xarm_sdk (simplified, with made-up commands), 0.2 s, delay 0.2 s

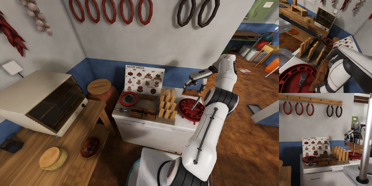R 674 -155 1075, -16 1 -99, 0 100 1, 72, tips 22 3 177, 22 129 178, 9 64 89, -14 60 80, -31 59 73. Base. Head 12 46. Camera 21 172 1637, 68 14 -72, 20 -98 0
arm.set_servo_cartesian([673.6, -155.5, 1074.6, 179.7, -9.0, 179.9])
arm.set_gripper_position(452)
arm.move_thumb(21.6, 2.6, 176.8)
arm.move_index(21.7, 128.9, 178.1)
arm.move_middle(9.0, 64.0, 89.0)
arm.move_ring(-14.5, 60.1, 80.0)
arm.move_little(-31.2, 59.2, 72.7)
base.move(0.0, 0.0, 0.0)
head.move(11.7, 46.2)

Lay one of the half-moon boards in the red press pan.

arm.set_servo_cartesian([651.1, -214.0, 997.2, 180.4, -9.9, 180.3])
arm.set_gripper_position(355)
arm.move_thumb(23.4, 42.5, 174.6)
arm.move_index(24.3, 90.0, 176.0)
arm.move_middle(9.0, 64.0, 88.9)
arm.move_ring(-14.7, 59.7, 80.4)
arm.move_little(-30.4, 58.8, 73.1)
